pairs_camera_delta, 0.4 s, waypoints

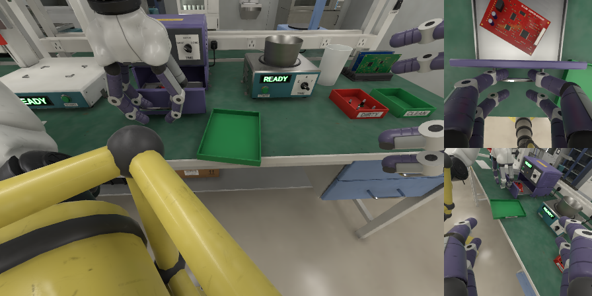R 296 -87 273, -67 -2 74, 45 -80 39, 202, tips 29 -117 235, 29 116 235, -29 116 235, -29 -116 235. L -186 -111 491, -1 58 81, 100 -4 4, 46, tips 29 36 235, 29 -36 235, -29 -35 234, -29 35 234. Camera 1125, 0 -71 -70

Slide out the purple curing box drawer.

R: position x=+0 y=+0 z=+0 | L: position x=+0 y=-5 z=-6 rotation rx=+0.6 ry=+0.0 rz=+0.0 grip=+18 thumb thumb_x=+0 thumb_y=+10 thumb_z=-1 index index_x=+0 index_y=-9 index_z=+0 middle middle_x=+0 middle_y=-7 middle_z=+0 ring ring_x=+0 ring_y=+8 ring_z=+0
